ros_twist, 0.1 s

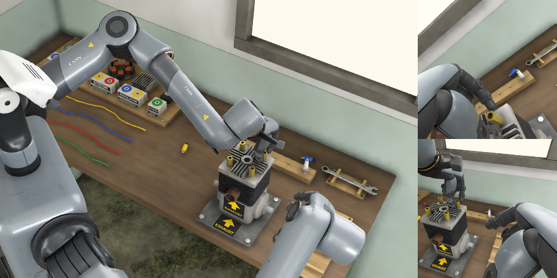R 514 -276 280, -27 49 -83, 88 48 0, 71, tips 16 -13 122, 29 105 124, 6 44 75, -13 40 66. L 605 -39 216, -1 0 -100, -85 -53 1, 10, tips 17 -27 123, 25 -65 125, 6 -44 74, -13 -40 66. Base. Camera 13 -780 1219, 35 60 -72, 87 -48 2

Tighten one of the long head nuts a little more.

right_twist: {linear: {x: 0.000, y: 0.000, z: 0.000}, angular: {x: 0.00, y: 0.00, z: 0.00}}
right_gripper: {position: 0.071}
right_thumb: {thumb_x: 0.000, thumb_y: 0.000, thumb_z: 0.000}
right_index: {index_x: 0.000, index_y: 0.000, index_z: 0.000}
right_middle: {middle_x: 0.000, middle_y: 0.000, middle_z: 0.000}
right_ring: {ring_x: 0.000, ring_y: 0.000, ring_z: 0.000}
left_twist: {linear: {x: -0.003, y: -0.004, z: -0.003}, angular: {x: 0.00, y: 0.00, z: 0.03}}
left_gripper: {position: 0.010}
left_thumb: {thumb_x: 0.000, thumb_y: 0.000, thumb_z: 0.000}
left_index: {index_x: 0.000, index_y: 0.000, index_z: 0.000}
left_middle: {middle_x: 0.000, middle_y: 0.000, middle_z: 0.000}
left_ring: {ring_x: 0.000, ring_y: 0.000, ring_z: 0.000}
cmd_vel: {linear: {x: 0.000, y: 0.000}, angular: {z: 0.00}}
